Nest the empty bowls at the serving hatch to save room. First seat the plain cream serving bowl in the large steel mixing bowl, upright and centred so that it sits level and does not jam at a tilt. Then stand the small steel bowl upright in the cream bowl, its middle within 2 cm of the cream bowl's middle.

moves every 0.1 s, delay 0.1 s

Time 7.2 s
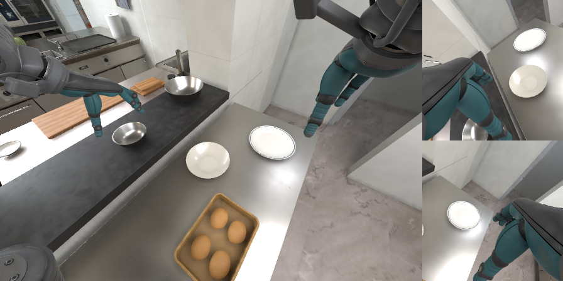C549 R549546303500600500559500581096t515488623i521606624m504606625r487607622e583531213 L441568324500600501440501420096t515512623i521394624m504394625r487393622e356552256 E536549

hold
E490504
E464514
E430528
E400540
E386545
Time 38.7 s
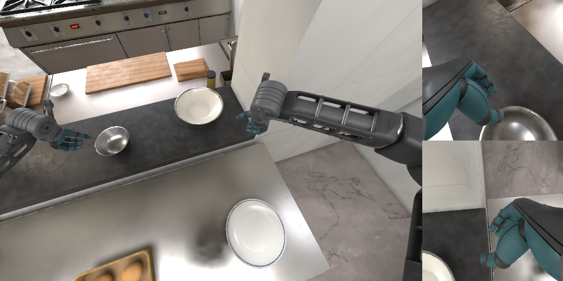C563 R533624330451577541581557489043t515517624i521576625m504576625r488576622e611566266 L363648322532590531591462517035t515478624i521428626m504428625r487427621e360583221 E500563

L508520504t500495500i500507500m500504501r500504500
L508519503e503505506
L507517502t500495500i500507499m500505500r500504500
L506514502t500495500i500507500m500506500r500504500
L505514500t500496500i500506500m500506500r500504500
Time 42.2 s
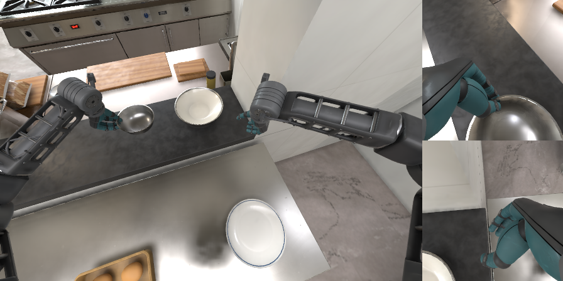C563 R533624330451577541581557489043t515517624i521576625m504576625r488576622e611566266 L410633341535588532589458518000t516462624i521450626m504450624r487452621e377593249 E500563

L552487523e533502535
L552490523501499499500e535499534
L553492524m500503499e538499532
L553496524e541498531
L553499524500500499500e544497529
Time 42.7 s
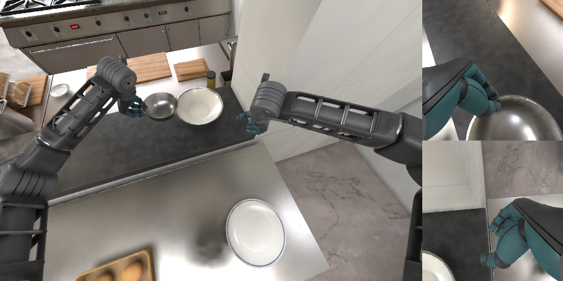C563 R533625330451577541581557489043t515517624i521576625m504576625r488576622e611566266 L434629352535588533588457519000t516462624i521450626m504450624r487452621e396593267 E500563

L552501524e546496526
L551503523501499499500e547495523
L546504521
L539503518
L530502514
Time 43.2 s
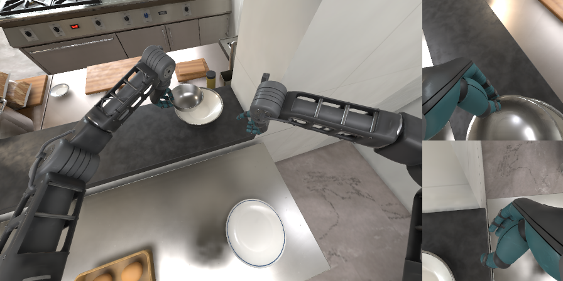C563 R533624330451577541581557489043t515517624i521576625m504576625r488576622e611566266 L460630364536587533588457520000t516462624i521450626m504450624r487451621e419590278 E500563

L521502510
L510501505
L503500502
hold
L500499500
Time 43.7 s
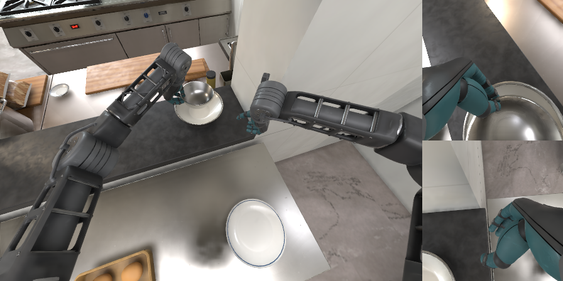C563 R533624330451577541581557489043t515517624i521576625m504576625r488576622e611566266 L467631367535587534588457520000t516462624i521450626m504450624r487451621e426589279 E500563

hold
hold
L500510500
L500520500
L501527499
L501527500
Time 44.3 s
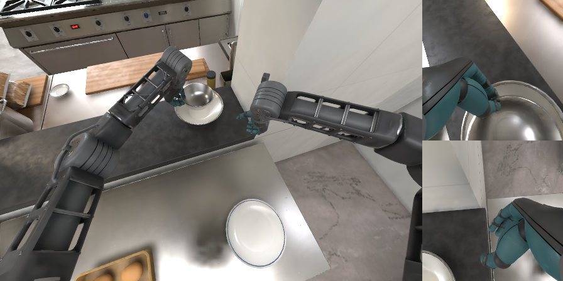C563 R533624330451577541581557489043t515517624i521576625m504576625r488576622e611566266 L468637367536587534588456520000t515462624i521450626m504450625r487451621e426592279 E500563

L500524500
L500518500
L501514500
L501512500t503468485m500502500e501501501
L500507500
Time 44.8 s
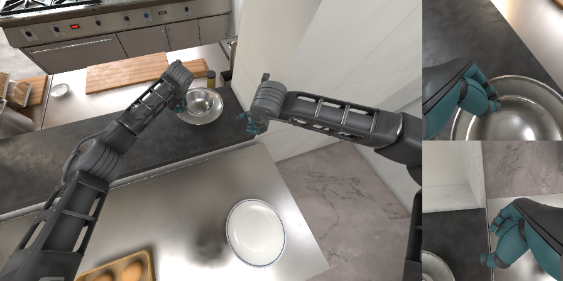C563 R533624330451577541581557489043t515517624i521576625m504576625r488576622e611566266 L468646367536587534588457520000t515462624i521450626m504450625r487451621e427595278 E500563

L499502501500499500500t502476490i498515494
Lt501492497i499505498m500501499r500501499
L502499500t500501500i499500500m500500499r500499500
L502498500t500503500i500495501m500498499r500497500
L501496500t500504500i500492502m500495500r500496500
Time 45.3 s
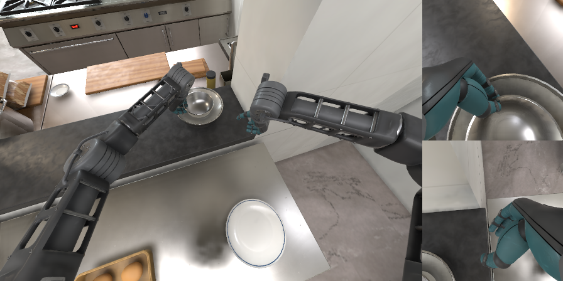C563 R533624330451577541581557489043t515517624i521576625m504576625r488576622e611566266 L468648367535587534588457521001t515464625i521448626m504449625r487450622e428595278 E500563

L497489500t500511500i500486500m500488500r500486501
L493482498t500508500i500485499m500489501r500488500
L488475493t500503500i500492498r500490500
L484472486i500498499m500497500
L481473475
